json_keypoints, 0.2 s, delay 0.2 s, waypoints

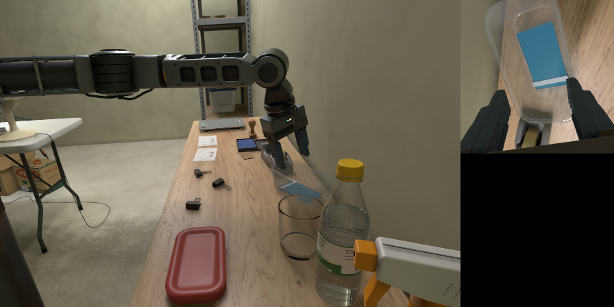R 327 -805 99, 9 -26 -96, -38 88 -27, 62. Camera -290 -641 361, 93 -2 -36, -4 -100 -5
{"arm": {"points": [316.5, -773.9, 214.8, 342.6, -841.0, 110.3, 311.3, -768.2, 88.2]}}

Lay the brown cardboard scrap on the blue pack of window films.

{"arm": {"points": [379.9, -749.2, 232.2, 402.8, -812.7, 125.4, 357.0, -751.6, 108.1]}}
